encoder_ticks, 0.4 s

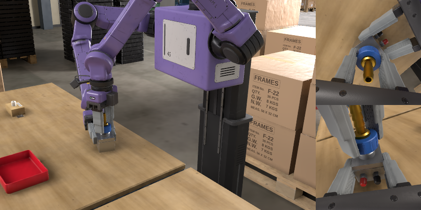R joints 103 18 32 105 106 -47 10, 449 61 32, 20 95 -26, 98 -21 0, 50. L joints 144 -9 23 107 1 -43 165, 453 76 76, 0 1 -100, -85 -52 0, 41. Torso joints 757. Base. Camera 823 985 520, -49 -79 -36, -85 53 0
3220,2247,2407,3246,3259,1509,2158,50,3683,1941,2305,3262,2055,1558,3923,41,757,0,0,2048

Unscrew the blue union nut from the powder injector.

3219,2247,2407,3245,3259,1509,2158,39,3680,1940,2304,3261,2055,1560,3922,55,757,0,0,2048
